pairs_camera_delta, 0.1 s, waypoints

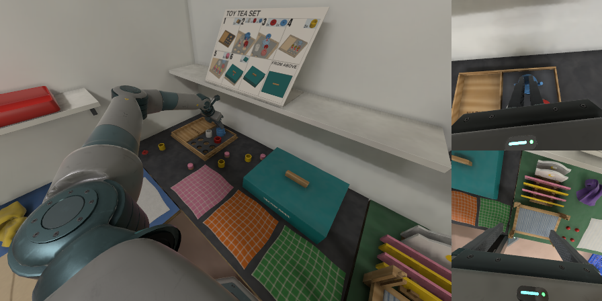R 474 181 160, 0 74 67, 79 41 -46, 128. L -33 -160 994, 34 33 88, 79 41 -46, 13. Base. Head 38 42. Camera 1390, 0 -74 -67

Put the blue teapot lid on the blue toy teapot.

R: position x=+0 y=+0 z=+0 rotation rx=+0.1 ry=+0.0 rz=+0.0 | L: position x=-1 y=+4 z=+4 rotation rx=+0.0 ry=-0.5 rz=+0.1 grip=-3 | base forward=+0 left=+0 turn_left=+0.0 | head pan=-1.0 tilt=-0.2
